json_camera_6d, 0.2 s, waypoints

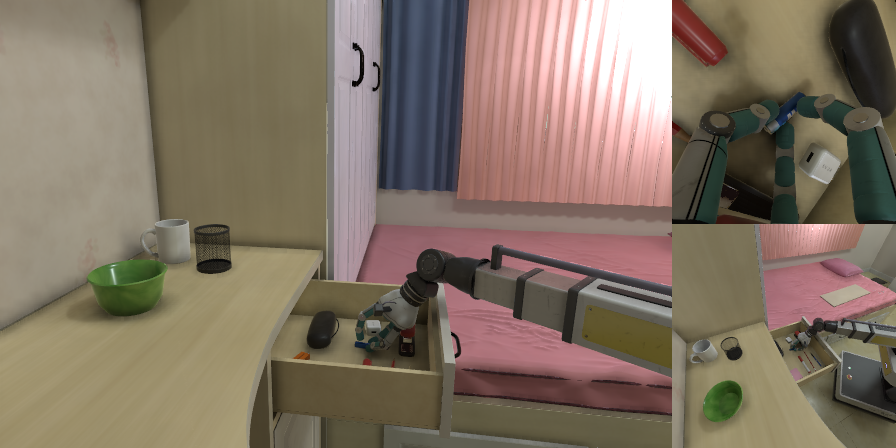R 78 273 1094, -56 74 36, -16 -53 83, 18, tips 0 -14 148, 19 11 146, -13 9 148. Camera 1147, 0 -97 -25
{"arm": {"position": [0.078, 0.273, 1.094], "rotation": [-0.810, -0.413, -0.416, -0.160, -0.527, 0.834], "gripper": 0.018, "thumb": [0.000, -0.014, 0.148], "index": [0.019, 0.011, 0.146], "middle": [-0.013, 0.009, 0.148]}}

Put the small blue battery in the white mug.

{"arm": {"position": [0.078, 0.273, 1.094], "rotation": [-0.810, -0.413, -0.417, -0.160, -0.528, 0.834], "gripper": 0.003, "thumb": [0.000, -0.012, 0.147], "index": [0.019, 0.011, 0.146], "middle": [-0.010, 0.004, 0.147]}}
